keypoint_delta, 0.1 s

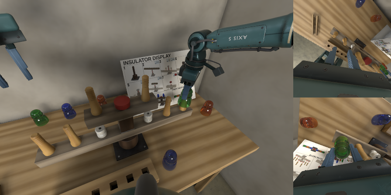R 168 332 423, -2 100 -1, -50 -2 -86, 46. L -300 153 252, 1 100 0, 70 0 72, 34. Base. Head 0 40. Camera 533, 0 64 76, 100 0 0

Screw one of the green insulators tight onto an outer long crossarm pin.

R500500500497500493503500508 L500500500 B500500500 E501501
